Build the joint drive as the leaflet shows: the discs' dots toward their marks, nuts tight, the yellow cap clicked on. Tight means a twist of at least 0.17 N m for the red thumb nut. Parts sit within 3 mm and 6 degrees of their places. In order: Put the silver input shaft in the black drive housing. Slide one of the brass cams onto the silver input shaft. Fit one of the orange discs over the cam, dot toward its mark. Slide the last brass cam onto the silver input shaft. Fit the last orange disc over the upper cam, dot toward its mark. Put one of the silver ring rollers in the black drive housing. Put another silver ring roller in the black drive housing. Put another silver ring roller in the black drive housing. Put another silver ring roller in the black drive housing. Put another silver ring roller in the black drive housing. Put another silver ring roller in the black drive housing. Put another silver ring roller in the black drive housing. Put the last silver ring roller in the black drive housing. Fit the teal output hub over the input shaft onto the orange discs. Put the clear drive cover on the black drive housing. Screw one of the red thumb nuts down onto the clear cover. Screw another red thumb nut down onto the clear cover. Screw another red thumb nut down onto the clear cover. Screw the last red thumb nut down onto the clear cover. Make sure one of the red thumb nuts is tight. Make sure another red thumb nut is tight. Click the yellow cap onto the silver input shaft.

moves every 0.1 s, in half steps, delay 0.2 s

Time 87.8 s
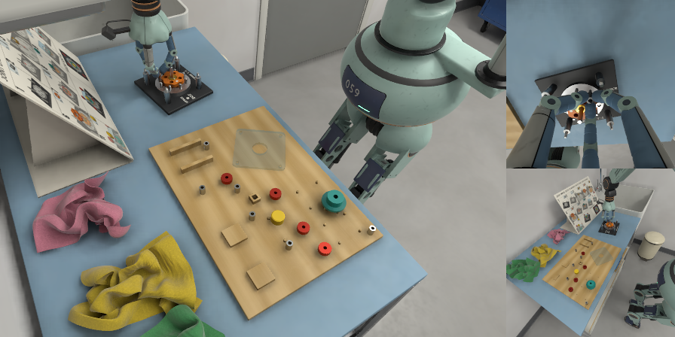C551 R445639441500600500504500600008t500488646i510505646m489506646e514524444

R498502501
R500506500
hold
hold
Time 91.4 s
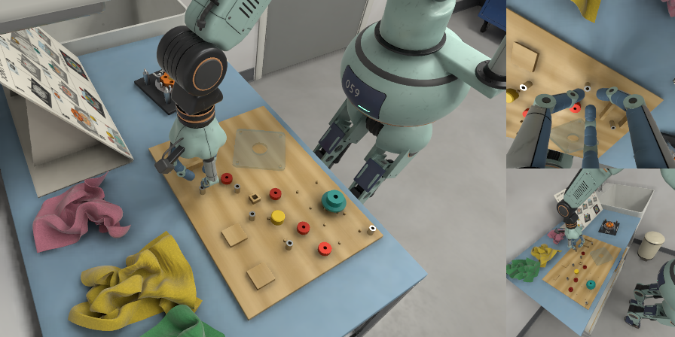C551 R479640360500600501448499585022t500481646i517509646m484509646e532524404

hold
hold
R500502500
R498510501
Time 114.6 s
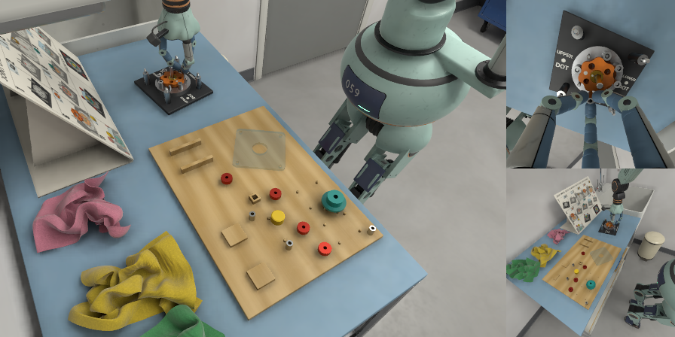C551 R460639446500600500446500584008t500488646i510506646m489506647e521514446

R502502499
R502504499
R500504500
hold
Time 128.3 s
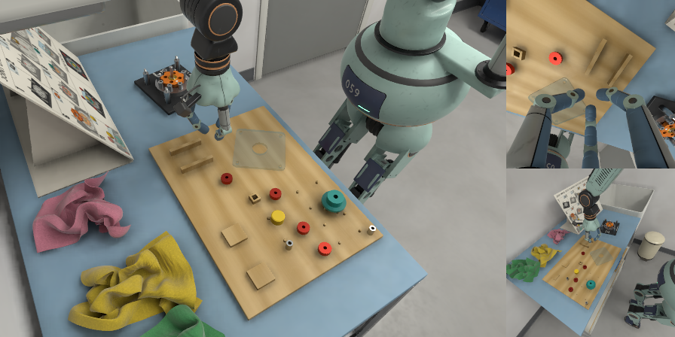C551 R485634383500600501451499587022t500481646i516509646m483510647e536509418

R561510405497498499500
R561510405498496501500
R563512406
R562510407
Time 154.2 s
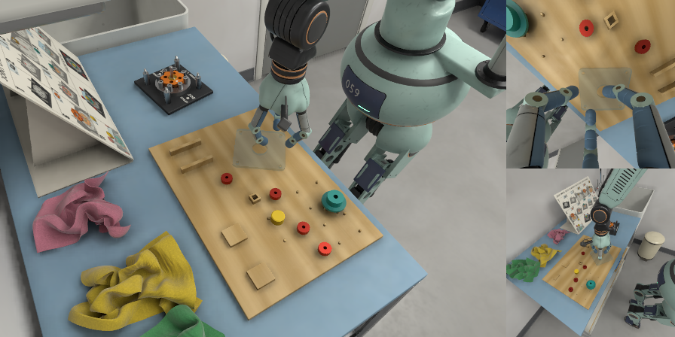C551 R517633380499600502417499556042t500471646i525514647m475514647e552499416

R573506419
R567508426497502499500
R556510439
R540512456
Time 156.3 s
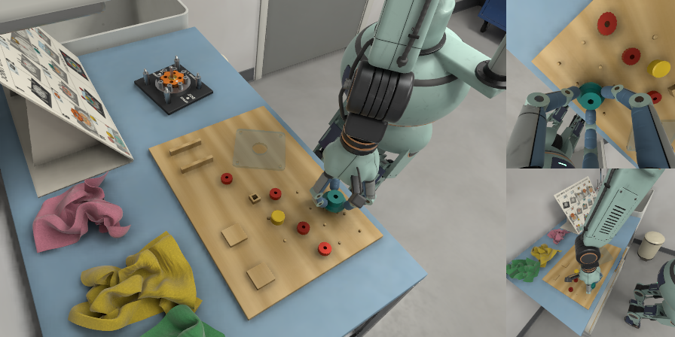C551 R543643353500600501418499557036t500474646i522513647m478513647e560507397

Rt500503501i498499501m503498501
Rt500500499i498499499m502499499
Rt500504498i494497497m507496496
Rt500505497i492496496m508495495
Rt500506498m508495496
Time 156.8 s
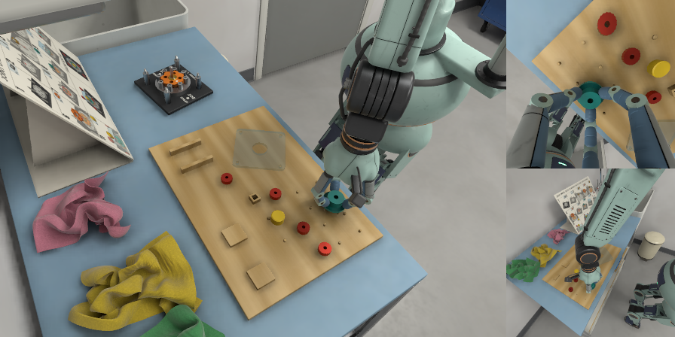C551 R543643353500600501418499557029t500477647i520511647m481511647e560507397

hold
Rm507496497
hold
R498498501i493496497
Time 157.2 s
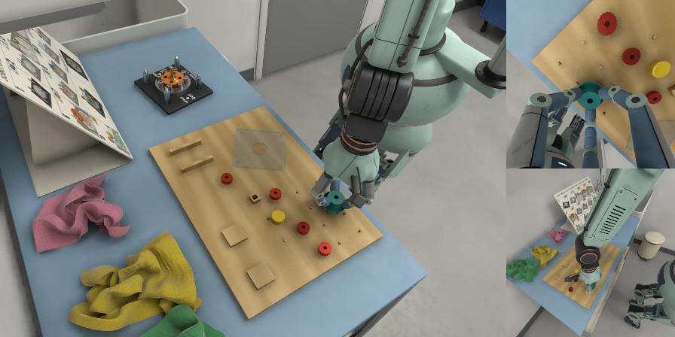C551 R543643353500600501418499557028t500477646i519510646m482510646e560507397

R496484505
R490470512500502500500
R468468533500506500500
R442474558502510499500
R429482571502514499500
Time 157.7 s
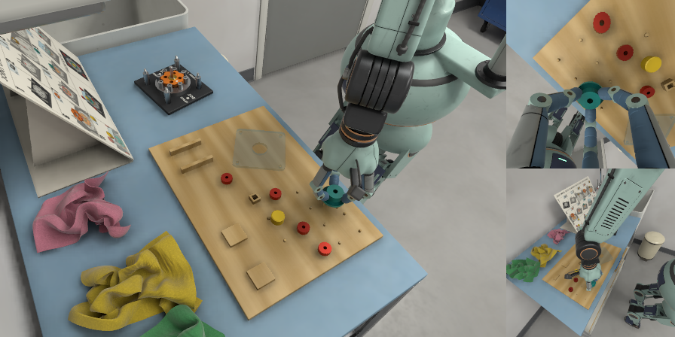C551 R541639354500600500418499558028t500477646i519510646m482510646e561505399

R422488575500514500500
R423490577500514500500
R421490578500514500500
R421488578501514502500
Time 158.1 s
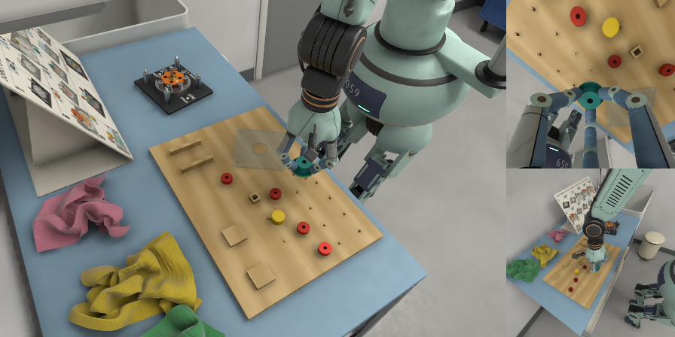C551 R526635370500600500424500565028t500477646i519510646m482510646e555501409

R421488578501514502500
R421490578503516501500
R423490577503516501500
R421490578501514502500
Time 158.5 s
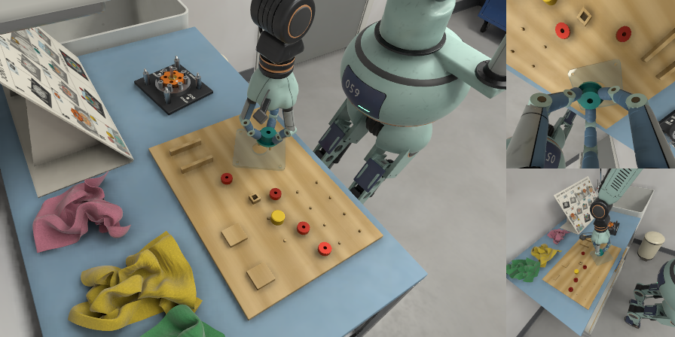C551 R509632386501600500432501573028t500477646i519510646m482510646e549499418

R421488578501514502500
R421488578503514501500
R421488578503514501500
R423490577501514502500
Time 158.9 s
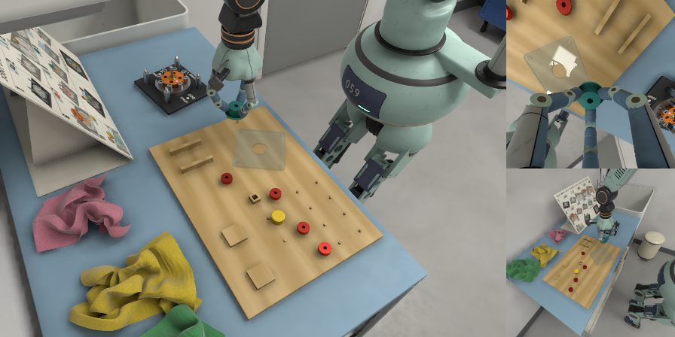C551 R492630403501600500441500580028t500477646i519510646m482510646e543500426

R421490578500516500500
R421490578500514500500
R422490575501514502500
R423488577501514502500
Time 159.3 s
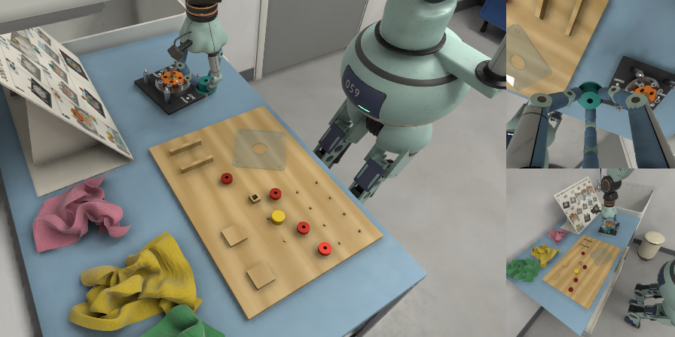C551 R475628420501600500450501587028t500477646i519510646m482510646e535503434

R426492575503514501500
R438506562503512501500
R452518546501508502500
R473524526501504502500
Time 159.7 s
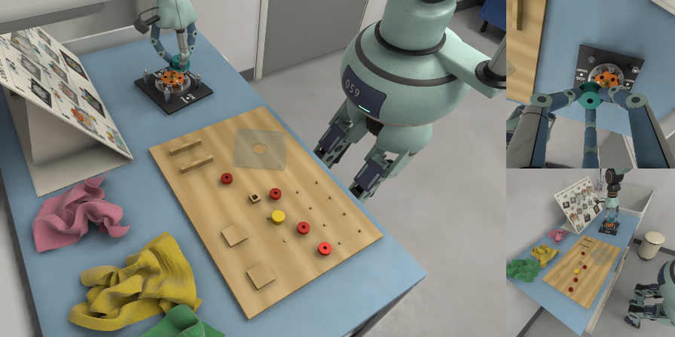C551 R458626436501600500459500591028t500477646i519510646m482510646e527508441

R489524510501502502500
R500514500
hold
hold
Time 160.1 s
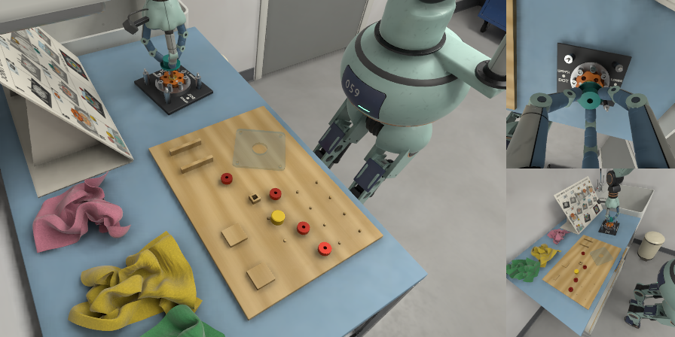C551 R453631441501600501462500592028t500477646i519510646m482510646e522514444

hold
R500502500500498500500
R500506500500496500500
R498508501
R500510500
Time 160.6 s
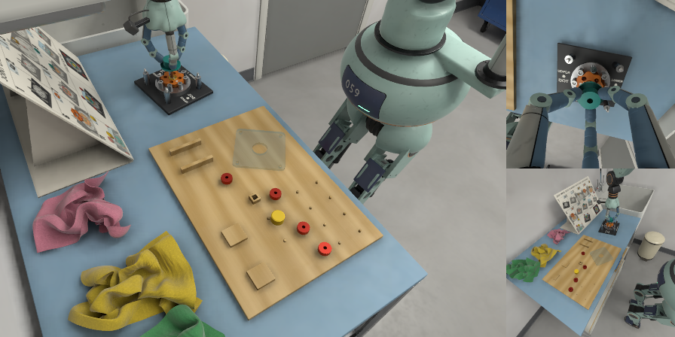C551 R454631441500600501461499592028t500477646i519510646m482510646e522514444

R501508502
hold
R500500500
hold
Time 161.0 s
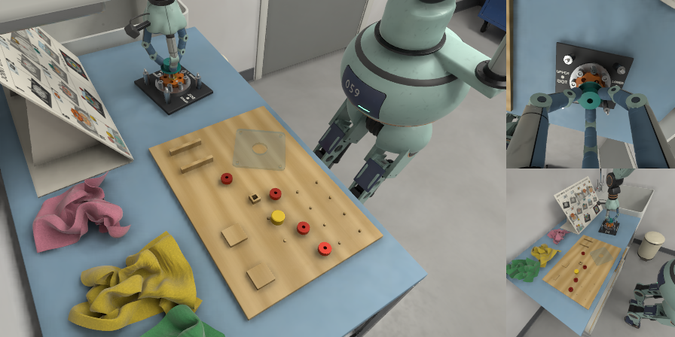C551 R453633441500600501460499592028t500477646i519510646m482510646e521515444

hold
R500508500
R500516500
R500516500
R500512500
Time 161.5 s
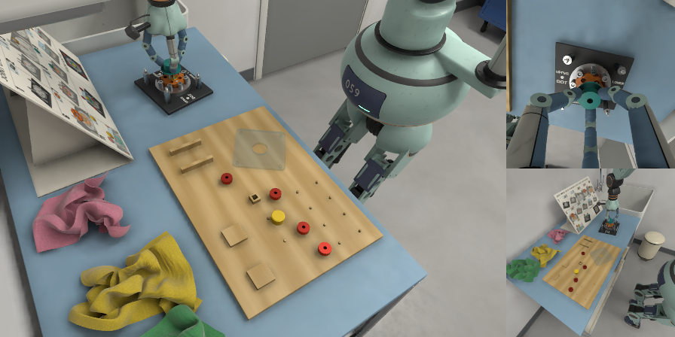C551 R453634441500600501460499592028t500477646i519510646m482510646e521515444

hold
hold
hold
R500508500500502500500
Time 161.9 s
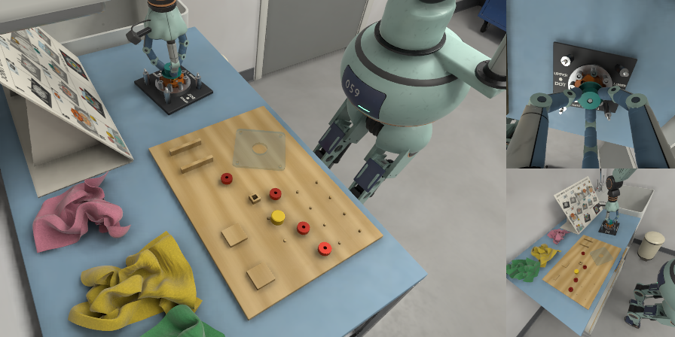C551 R453636441500600501460500592028t500477646i519510646m482510646e519517443

R500516500500504500500
R500516500t500506498i493495497m506496498
R500510500
hold
hold
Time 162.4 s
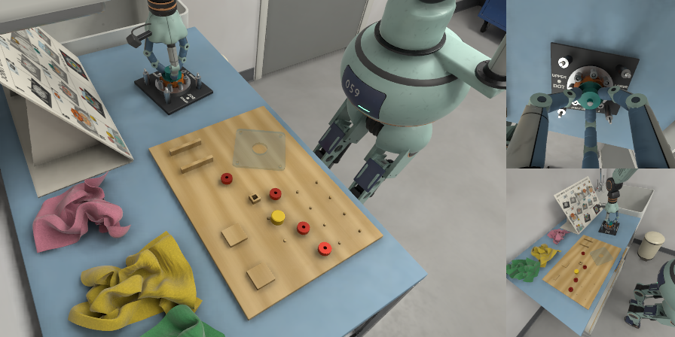C551 R453639441501600501462500592028t500477646i519510646m482510646e518518443

hold
Rt500503499i496497499m503498499
Rt500501500i499500500m501500500
Rt500498500i502501500m498501500
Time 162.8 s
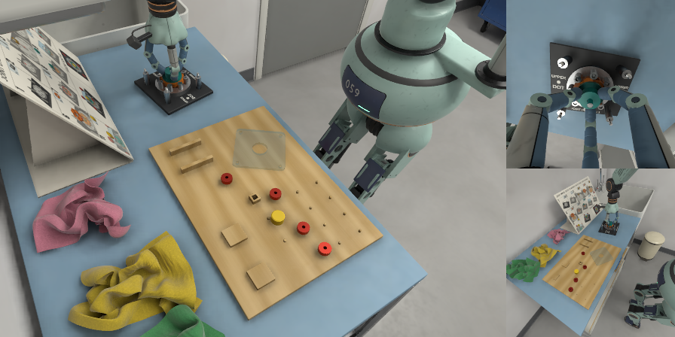C551 R453639441500600501462500592028t500477646i519510646m482510646e518518443

Rt500497500i503501500m497501500
hold
hold
Ri501501500m497502500
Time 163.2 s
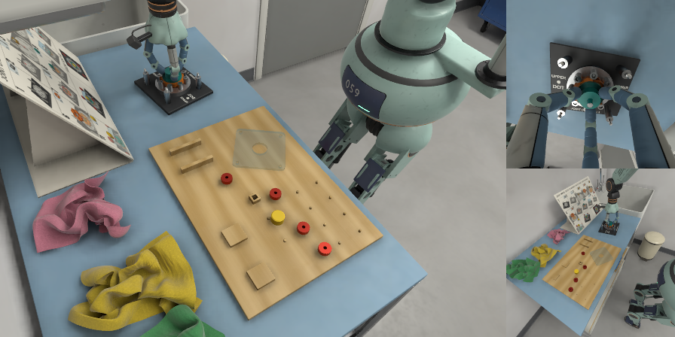C551 R453639441500600501462500592032t500475646i521511646m480511647e518518443

Ri501502500
hold
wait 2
R500484500t500488500i511506500m490506500
R502464499t500476500i521512500m479512500
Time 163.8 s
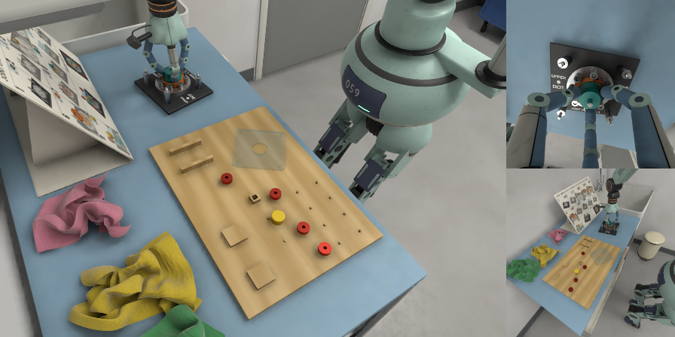C551 R453639441500600501462500592037t500474646i523513646m477513647e518518443

R505448497t500466500i530517500m470517500
R512446489500498500500t500462500i534520500m466520500
R536466465500494500500t500469500i529517499m471517499
R560492442500490500500t500482500i519511499
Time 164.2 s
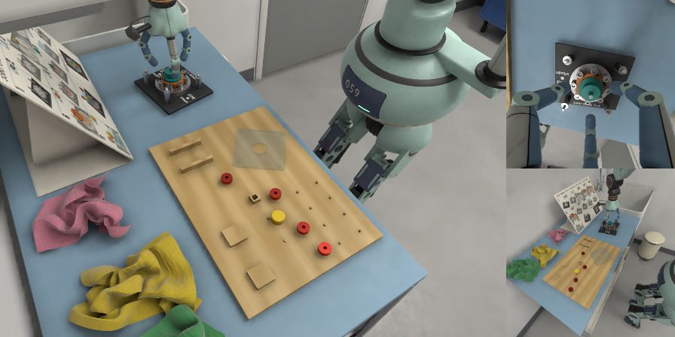C551 R454632441500600501462499592078t500452647i540523647m460523647e521514443

R572510431500488500500t500490500
R575516427499488498500t500496500
R576520426499486498500
R576522426499486498500t500500499
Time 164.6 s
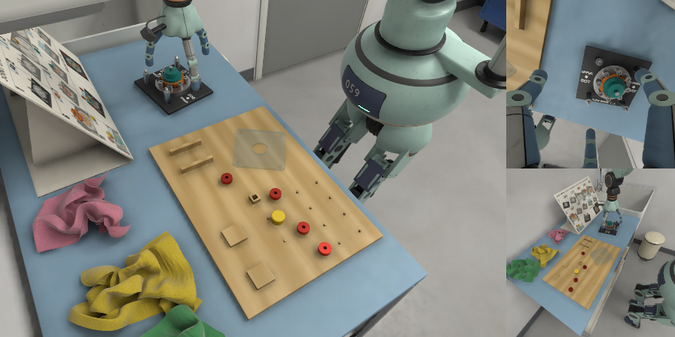C551 R465629430500600501456499590142t500421647i569540647m432539647e529507439

R576520426500488500500t500501500
R576520426500488500500
R576520426499486498500
R576520429499486498500
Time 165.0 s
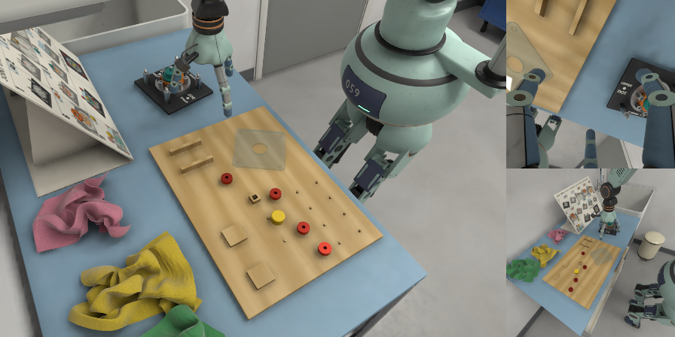C551 R481634414500600501447499585142t500420647i570540647m431540647e535504431

R576520429499488498500
R574520430499488498500
R563520440499490498500
R549518452497492499500
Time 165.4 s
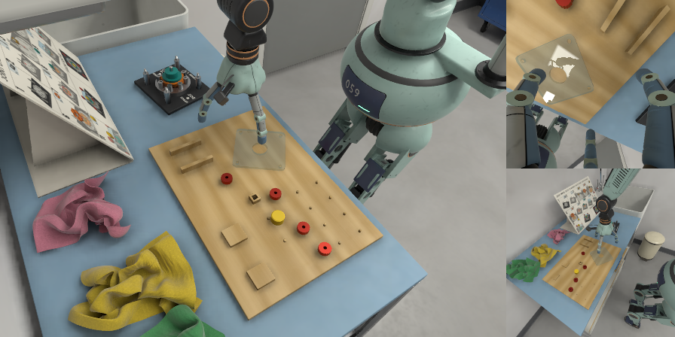C551 R498638398500600501439499579142t500420647i570540647m431540647e541503422

R532518470
R515518485500498500500
R504510495
hold
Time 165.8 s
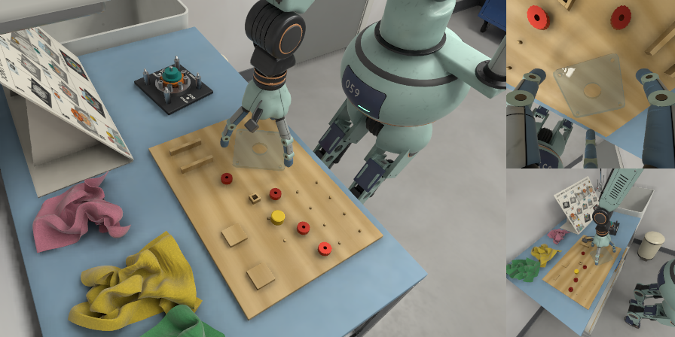C551 R509642388500600501434499575142t500420647i570540647m431540647e544504416

hold
R498512501499498498500
R497522499
R499522498
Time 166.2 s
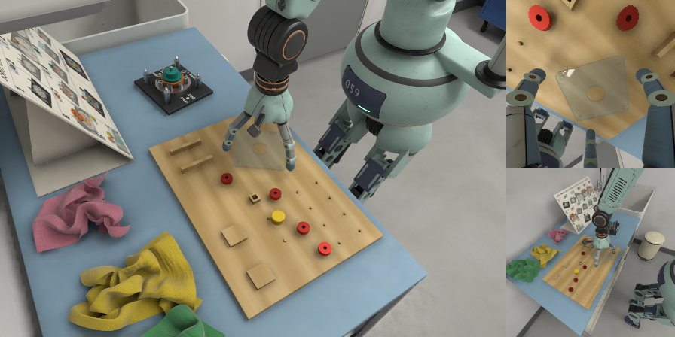C551 R510643387500600501434499575142t500420647i570540647m431540647e543505415

R500516500
R500510500
hold
hold
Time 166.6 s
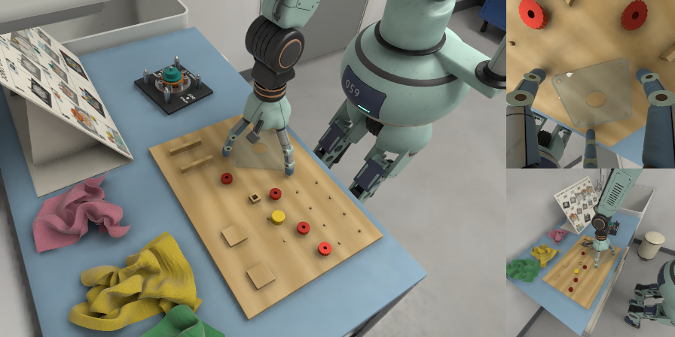C551 R510648387501600501433500575142t500420647i570540647m431540647e541508413

hold
Rt500511500i490494500m510494500
hold
Rt500507500i497498500m502499500
Rt500499500i499499501m501499501
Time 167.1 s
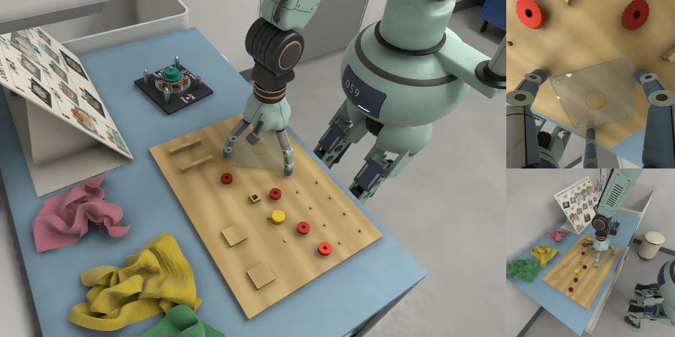C551 R509648387501600501433500575133t500426647i565537647m436537647e540508413

Rt500499501m502499502
Rt500502500i496497501m505497501
Ri496498501
hold
Rt500502501
R497500506
R488500520500504500500
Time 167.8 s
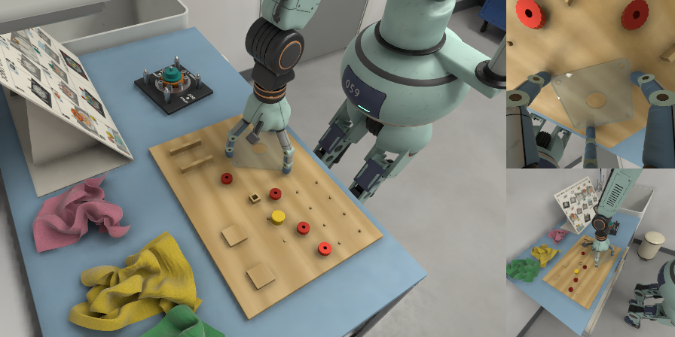C551 R509648387500600501434500575128t500428647i563536647m438536647e541508413

R480500531500508500500
R475500538500508500500
R472500542500508500500
R472500542500510500500
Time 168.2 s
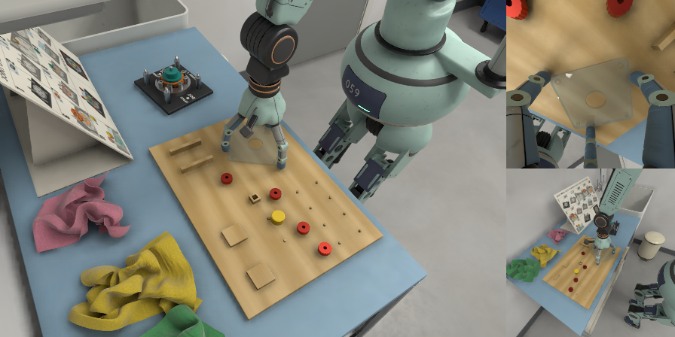C551 R507648391500600500436500577128t500427647i562536647m438535647e539508415

R473500543501510502500
R473500543501510502500
R472500542500510500500
R474500541500508500500
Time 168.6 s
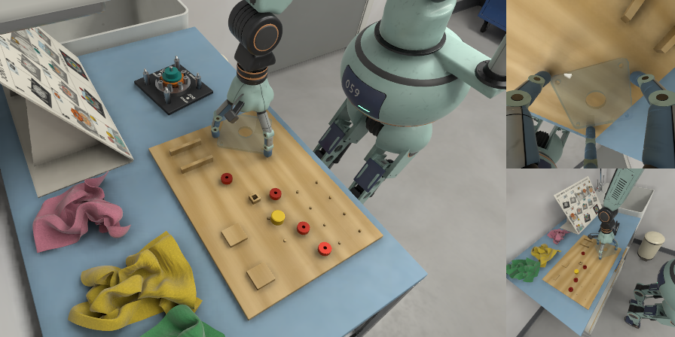C551 R501648401500600500442500581128t500427647i562536647m438535647e536508420

R475500538503506501500
R476500535
R480500531500502500500
R485500524
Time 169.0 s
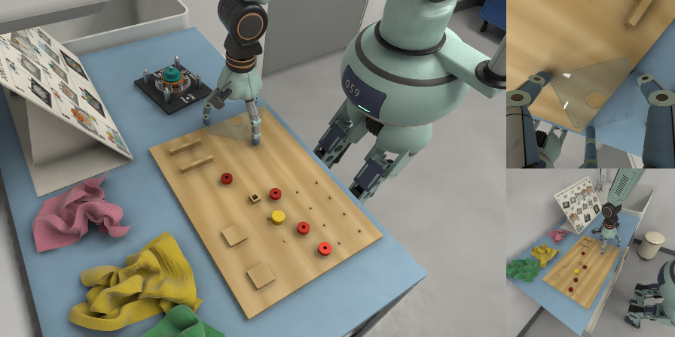C551 R495648409500600501446500584128t500427647i562536647m438535647e533508424

R490500516i498498500m503498501
hold
hold
hold
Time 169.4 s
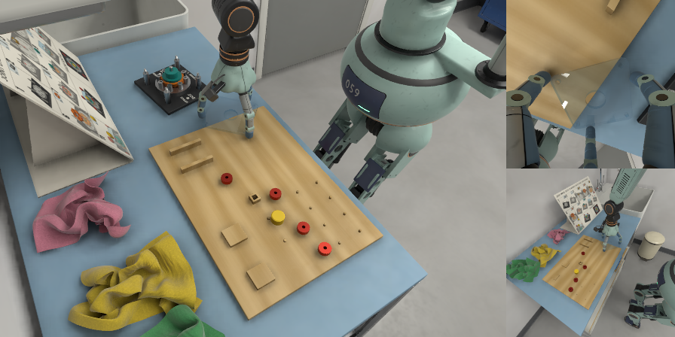C551 R492648414500600500447500585128t500427647i562536647m439535647e532508427

Rt500501500i499499500m501499500
Rt500499500i500500501m500499500
Rt500498500i502501500m498501500
Rt500496500i504502500m496502500
Rt500496500
Ri503502500m497502500
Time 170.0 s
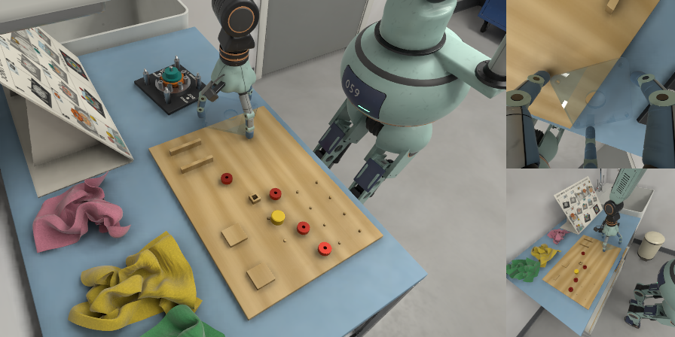C551 R492648414500600500447500585131t500426647i563536647m437536647e532508427

Rm498502500
Ri501501500
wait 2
R500502500497500499500
R499504503493500495500
R497504504489500492500
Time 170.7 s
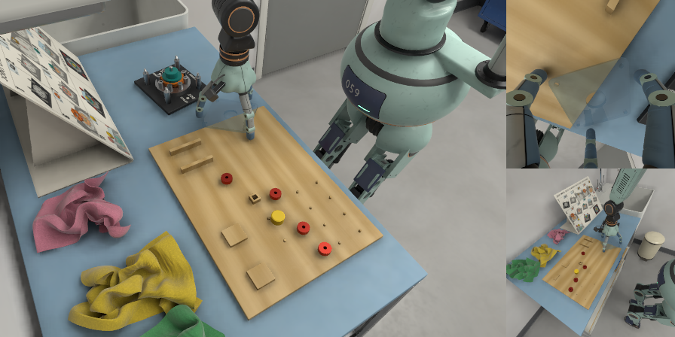C551 R492648414500600500447500585140t500422647i567538647m433539647e532508427

R499504503487500493500
R499504503490500494500
hold
hold
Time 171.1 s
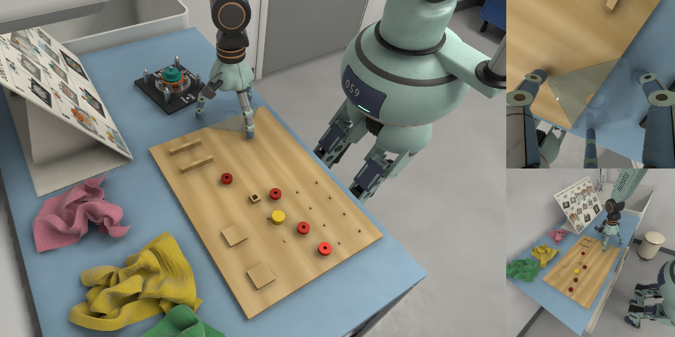C551 R492649414505600493447508585140t500422647i567539647m433539647e530509430

hold
Rt500512500i490495500m510494500
hold
Rt500510499i491495499m509495499
Rt500498500i499499500m500499500
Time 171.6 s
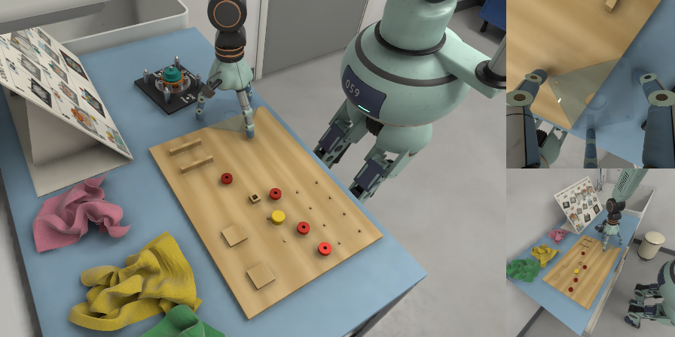C551 R492649414506599492447510584136t500424647i565538647m435538647e529510430

Rt500501502i494495503m505496503
Rt500506503i489493504m510493504
Rt500508502m511494503
Rt500510501i489493501m512494501
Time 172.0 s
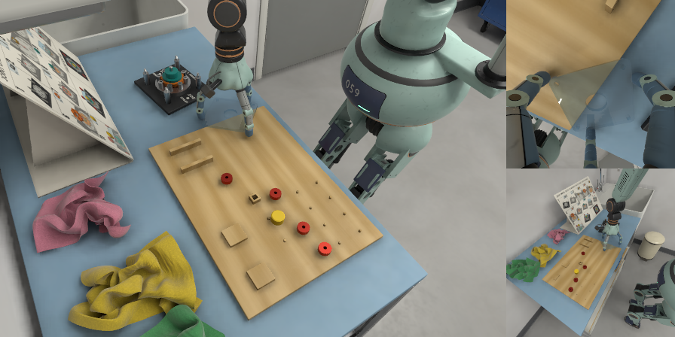C551 R492649414506599492447510584129t500427647i562536646m438536646e529510430

Ri489493501
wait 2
R500492500m511493502
R502484499503500501500
R501478497507500505500
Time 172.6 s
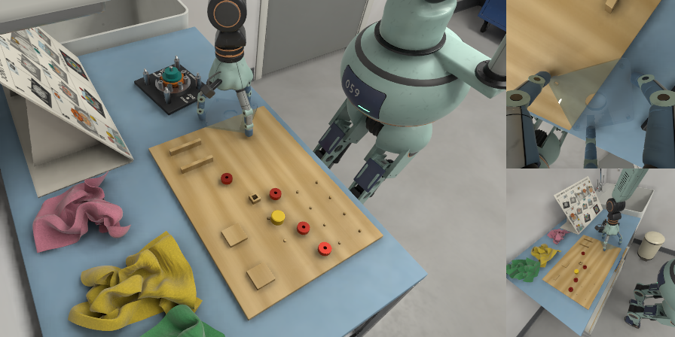C551 R492649414506599492447510584126t500428647i561535647m439535647e529510430

R503476496514500509500
R503478496514500509500
R502484499510500506500
hold
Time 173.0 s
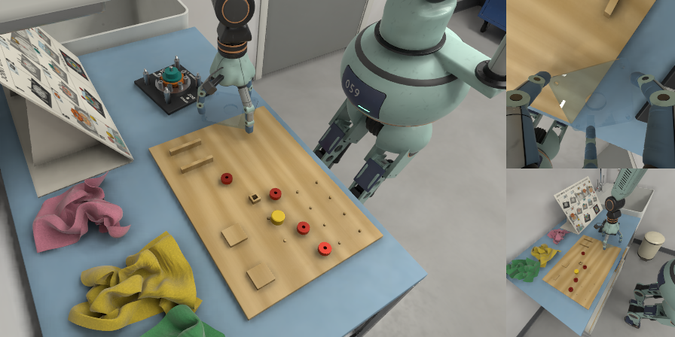C551 R492644414502600498447503585126t500428647i561535647m439535647e533507429

Ri489492502
R500500500
hold
R500496500
R500482500
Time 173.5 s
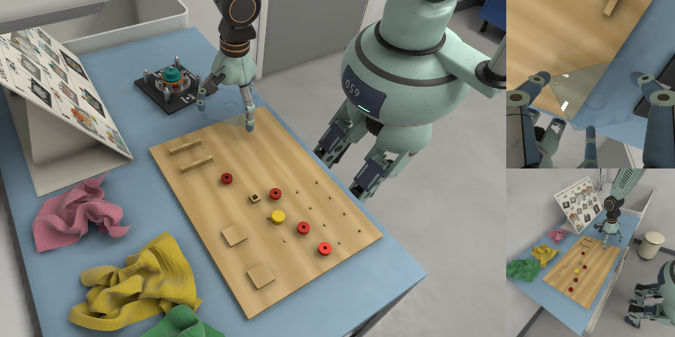C551 R492643414500600501447499585126t500427647i561535647m439535647e535505428

R498464501i489492502m510492502
R487450509500506500500
R470446520502514499500
R443462534502526499500
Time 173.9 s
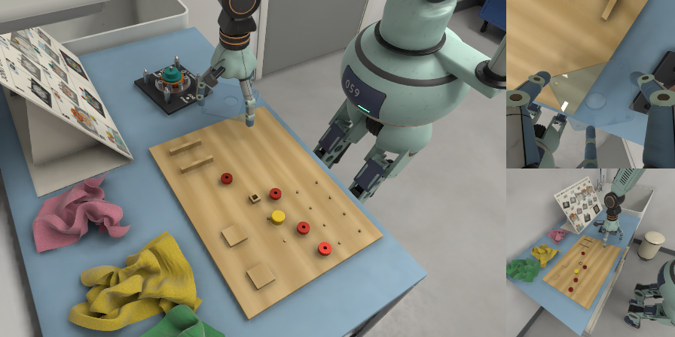C551 R492637414500600501447499585126t500427647i561535647m439535647e537503429

R423486547500534500500
R414498552500538500500
R413498554500538500500
R413498554500538500500
